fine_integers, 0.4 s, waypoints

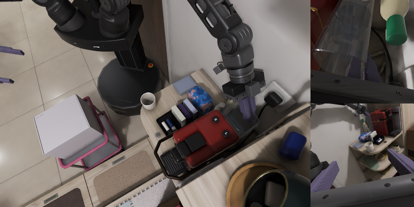R 485 -50 291, -21 94 -27, 98 18 -13, 110. L 433 814 181, 46 45 -77, -70 71 0, 8. Camera 687 636 733, -37 -23 -90, -29 95 -13
48452,-5028,29123,-13066,-14219,-8408,11000,43322,81426,18091,-9449,22893,3405,790

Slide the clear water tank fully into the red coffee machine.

48450,-5050,29106,-13052,-14218,-8422,11000,43925,80701,16928,-9475,22898,3316,0
